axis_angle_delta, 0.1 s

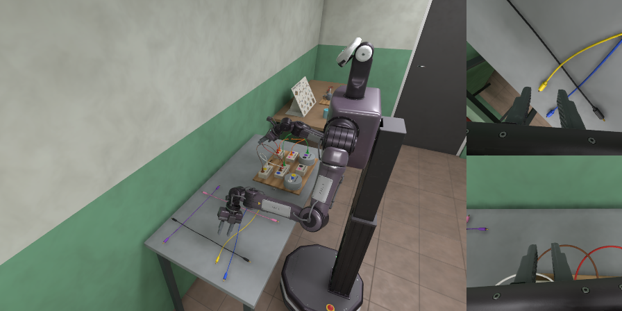R 529 -250 255, 73 0 -68, 0 -100 0, 19. L 489 387 106, 18 45 -88, -79 -46 -40, 36. Base. Camera 71 1093 1095, 37 -75 -56, -91 -42 -4

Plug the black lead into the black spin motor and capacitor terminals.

right position: 0.0 0.0 0.0
left position: -0.2 4.0 -2.8; rotation: 0.58 0.52 -0.63 16.8
base: 0.0 0.0 0.0
